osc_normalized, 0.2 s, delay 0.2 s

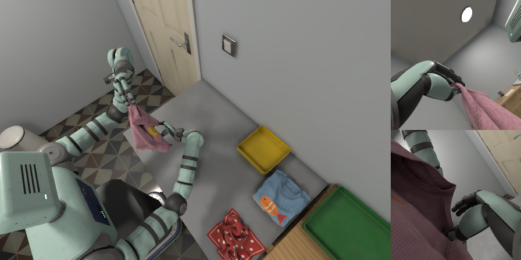R 443 131 244, -92 39 -4, 39 92 0, 38, tips 13 14 104, 18 65 105, 3 65 105. L 435 71 541, -25 -83 -50, 15 48 -86, 0, tips 11 -43 101, 21 -45 105, 2 -48 105. Base. Camera 407 -357 983, 23 42 -88, 77 -63 -11

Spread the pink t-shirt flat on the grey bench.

[-0.022, 0.022, 0.028, 0.000, 0.000, 0.000, 0.21, 0.000, 0.015, 0.000, 0.000, -0.019, -0.003, 0.000, -0.007, 0.000, 0.000, 0.000, 0.000, 0.000, 0.000, 0.000, 1.00, 0.000, 0.000, 0.000, 0.000, 0.000, 0.000, 0.000, 0.000, 0.000, 0.000, 0.000, 0.000]
